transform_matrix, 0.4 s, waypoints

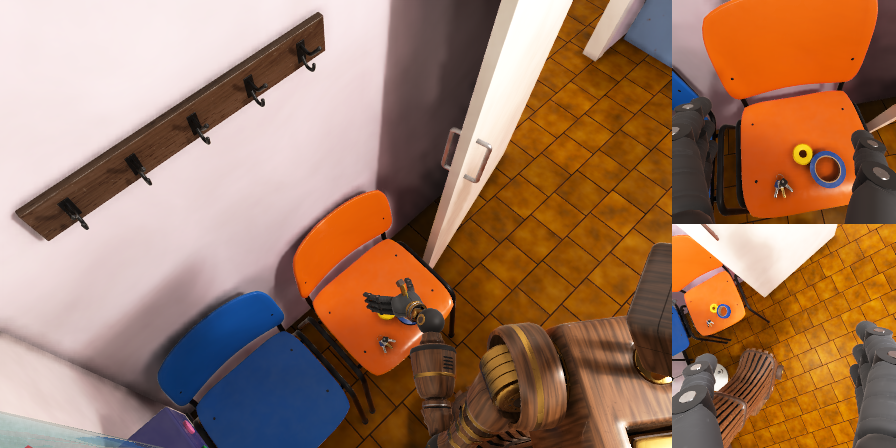R 422 -379 1334, 36 23 -91, 26 -96 -14, 126, tips 0 -75 145, 23 74 147, 0 74 147, -23 74 147. L 454 393 842, 67 36 -65, 38 -92 -11, 126, tips 0 76 145, 23 -74 147, 0 -74 147, -23 -74 147. Camera -91 582 2423, 45 -3 -89, -12 -99 -3
right matrix: 0.898 0.257 0.358 0.422 0.183 -0.957 0.227 -0.379 0.401 -0.138 -0.906 1.334; gripper: 0.126; thumb: 0.000 -0.075 0.145; index: 0.023 0.074 0.147; middle: 0.000 0.074 0.147; ring: -0.023 0.074 0.147
left matrix: 0.639 0.382 0.667 0.454 0.173 -0.917 0.359 0.393 0.749 -0.114 -0.653 0.842; gripper: 0.126; thumb: 0.000 0.076 0.145; index: 0.023 -0.074 0.147; middle: 0.000 -0.074 0.147; ring: -0.023 -0.074 0.147

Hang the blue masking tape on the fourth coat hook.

right matrix: 0.898 0.257 0.358 0.421 0.183 -0.957 0.227 -0.379 0.401 -0.138 -0.906 1.333
left matrix: 0.647 0.570 0.505 0.408 0.451 -0.821 0.349 0.349 0.614 0.002 -0.789 0.800
